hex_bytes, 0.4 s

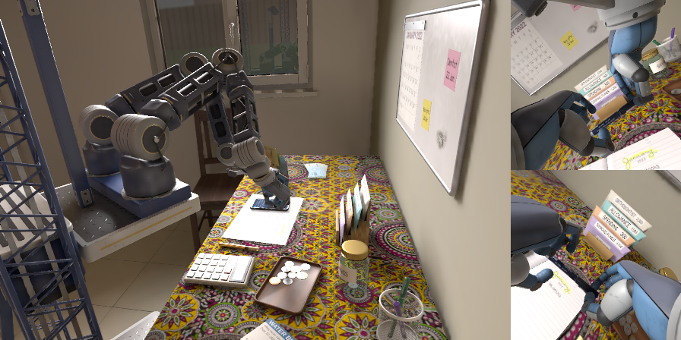R 31 492 914, -19 95 26, 96 23 -14, 3, tips 15 26 91, 16 44 92, 5 38 53, -9 36 47. L 43 482 981, 34 87 -35, -91 40 9, 21, tips 14 -16 91, 14 -62 91, 6 -38 58, -9 -34 52. Camera 612, -3 37 93, 100 7 0

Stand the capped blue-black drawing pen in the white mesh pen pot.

7BD87C79E7F198C99DFFF8008008008008008008008008008008008006847A15EA800800800C5480080080080080080080080E81F80080180D
